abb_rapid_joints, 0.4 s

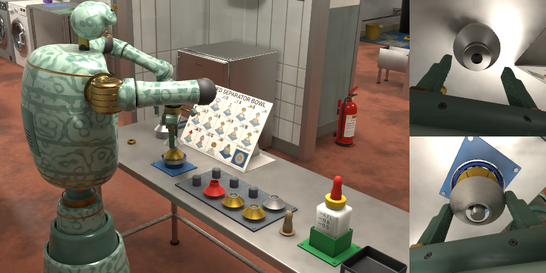R joints 97 17 -106 108 111 -89 -29, 393 -29 107, -1 1 -100, -56 -83 0, 79. L joints 105 49 -117 96 116 -80 97, 501 291 107, 1 0 -100, 49 -87 0, 75. Torso joints 332. Base. Camera -401 -1679 873, 46 80 -38, 87 -49 1
T_ROB_R: MoveAbsJ [96.6,17.4,-105.9,107.7,111.0,-88.7,-28.8], vmax, fine, tool0;
T_ROB_R: g_MoveTo 78.9;
T_ROB_L: MoveAbsJ [104.9,48.8,-117.4,95.6,115.9,-80.2,97.3], vmax, fine, tool0;
T_ROB_L: g_MoveTo 75.1;
Set_torso [332.4];
Set_base [0.0,0.0,0.0];

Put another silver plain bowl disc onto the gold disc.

T_ROB_R: MoveAbsJ [90.8,16.5,-107.9,104.6,104.0,-85.9,-30.0], vmax, fine, tool0;
T_ROB_R: g_MoveTo 69.0;
Set_base [0.2,0.2,0.0];
